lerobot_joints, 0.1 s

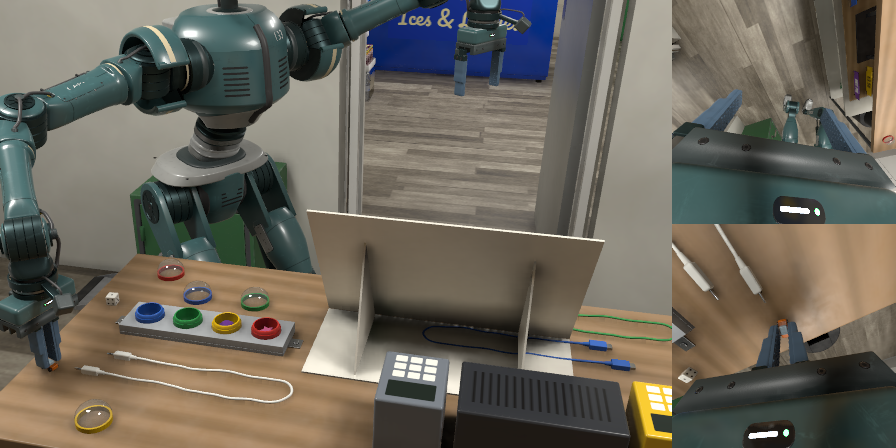R joints 75 78 -94 59 -83 73 -37, 395 -643 803, -1 -1 -100, 31 -95 0, 13. L joints 126 45 -113 81 -66 98 -147, 500 290 1095, 0 0 -100, 0 -100 0, 110. Torso joints 347. Base. Camera 1387 -963 1492, -65 62 -43, 69 73 1
{"right_j1.pos": 75.2, "right_j2.pos": 77.6, "right_j3.pos": -94.0, "right_j4.pos": 59.1, "right_j5.pos": -83.5, "right_j6.pos": 72.9, "right_j7.pos": -37.2, "right_grip.pos": 12, "left_j1.pos": 126.4, "left_j2.pos": 45.1, "left_j3.pos": -112.8, "left_j4.pos": 81.5, "left_j5.pos": -66.0, "left_j6.pos": 97.9, "left_j7.pos": -147.0, "left_grip.pos": 100, "t1.pos": 347.4, "forward.pos": 0.0, "left.pos": 0.0, "turn_left.pos": 0.0}

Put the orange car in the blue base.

{"right_j1.pos": 75.2, "right_j2.pos": 77.6, "right_j3.pos": -94.0, "right_j4.pos": 59.0, "right_j5.pos": -83.5, "right_j6.pos": 72.9, "right_j7.pos": -37.2, "right_grip.pos": 9, "left_j1.pos": 126.4, "left_j2.pos": 45.1, "left_j3.pos": -112.8, "left_j4.pos": 81.5, "left_j5.pos": -66.0, "left_j6.pos": 97.9, "left_j7.pos": -147.0, "left_grip.pos": 100, "t1.pos": 347.4, "forward.pos": 0.2, "left.pos": 0.0, "turn_left.pos": 0.0}
